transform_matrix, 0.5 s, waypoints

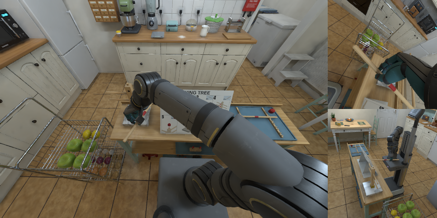R 255 280 291, -9 -17 -98, 31 93 -19, 6, tips 14 31 104, 18 49 105, 3 50 105. Base. Camera 14 161 687, 62 2 -78, 3 -100 0
matrix: -0.945 0.314 -0.090 0.255 0.325 0.930 -0.173 0.280 0.029 -0.193 -0.981 0.291; gripper: 0.006; thumb: 0.014 0.031 0.104; index: 0.018 0.049 0.105; middle: 0.003 0.050 0.105
base: 0.000 0.000 0.000

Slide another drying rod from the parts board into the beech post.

matrix: -0.995 0.092 0.029 0.239 0.095 0.975 0.199 0.362 -0.010 0.201 -0.980 0.225; gripper: 0.000; thumb: 0.016 0.044 0.099; index: 0.017 0.039 0.101; middle: 0.003 0.045 0.102
